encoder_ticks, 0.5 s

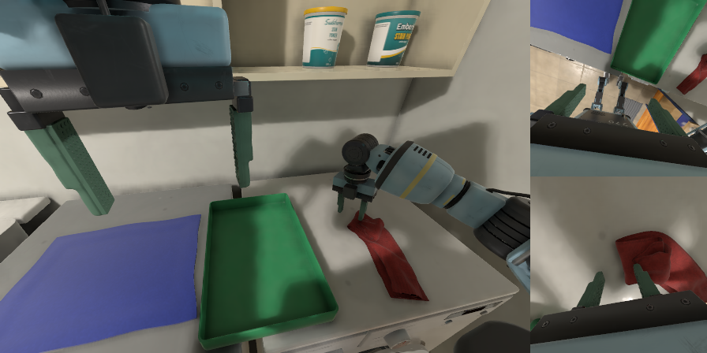R joints 98 55 -62 85 76 -106 86, 535 -419 887, -11 -7 -99, -86 -49 13, 52. L joints 145 9 -66 92 -61 115 -85, 366 4 1205, 0 0 -100, 0 -100 0, 110. Torso joints 383. Base. Head -18 33. Camera 208 -28 1305, 79 -26 -55, -32 -95 0
3161,2677,1341,3015,2917,838,3024,52,3696,2152,1298,3090,1359,3353,1077,110,383,0,0,2048,1839,2427

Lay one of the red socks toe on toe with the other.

3165,2713,1357,3057,2937,815,3031,52,3695,2152,1298,3090,1359,3353,1077,110,383,0,0,2048,1839,2427
